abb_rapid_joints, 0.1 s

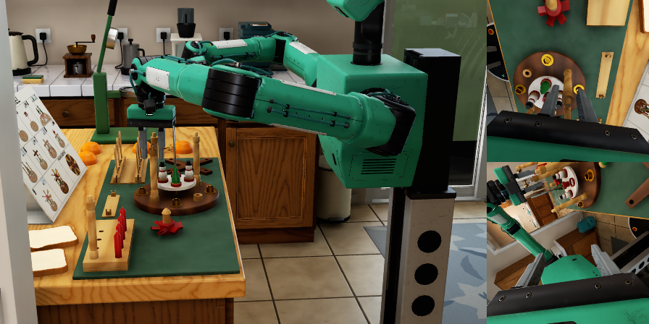R joints 123 77 -118 113 -19 68 -156, 454 -254 238, -16 90 -41, -15 -44 -89, 80. L joints 108 24 -99 91 106 -87 146, 601 60 156, 0 -1 -100, 98 -17 0, 31. Torso joints 647. Base. Camera 529 1628 632, -9 -95 -30, -100 10 1
T_ROB_R: MoveAbsJ [122.6,76.6,-117.9,113.3,-18.9,67.7,-155.6], vmax, fine, tool0;
T_ROB_R: g_MoveTo 79.8;
T_ROB_L: MoveAbsJ [107.5,23.7,-99.4,91.5,105.8,-86.9,146.1], vmax, fine, tool0;
T_ROB_L: g_MoveTo 30.8;
Set_torso [647.4];
Set_base [0.0,0.0,0.0];

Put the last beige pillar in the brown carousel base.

T_ROB_R: MoveAbsJ [122.6,76.6,-117.9,113.4,-18.9,67.7,-155.6], vmax, fine, tool0;
T_ROB_L: MoveAbsJ [109.9,23.6,-97.3,89.6,108.0,-90.4,145.1], vmax, fine, tool0;
